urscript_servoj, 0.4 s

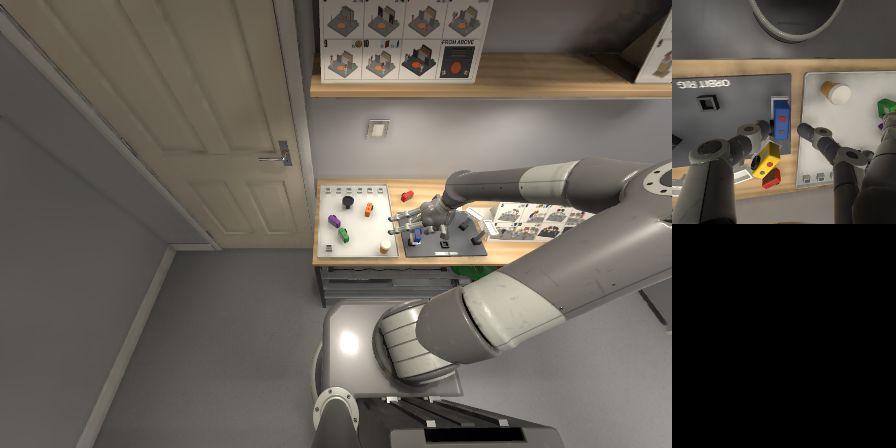R joints 75 43 54 123 146 -42 114, 469 -180 139, 9 13 -99, 6 99 13, 36, tips 0 -31 176, 30 124 157, 0 29 178, -30 118 163. Torso joints 872. Base. Camera 10 156 889, 55 -1 -84, -1 -100 0
servoj([1.3116, 0.7516, 0.9470, 2.1498, 2.5426, -0.7321, 1.9815])
rq_move(195)
set_thumb([0.000, -0.031, 0.176])
set_index([0.030, 0.124, 0.157])
set_middle([0.000, 0.029, 0.178])
set_ring([-0.030, 0.118, 0.163])
set_torso([0.872])
set_base([0.000, 0.000, 0.0000])

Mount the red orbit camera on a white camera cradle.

servoj([1.2359, 0.8942, 1.0597, 1.8734, 2.6645, -1.1216, 1.7146])
rq_move(194)
set_index([0.030, 0.125, 0.157])
set_ring([-0.030, 0.121, 0.159])
set_base([0.000, 0.000, -0.0001])
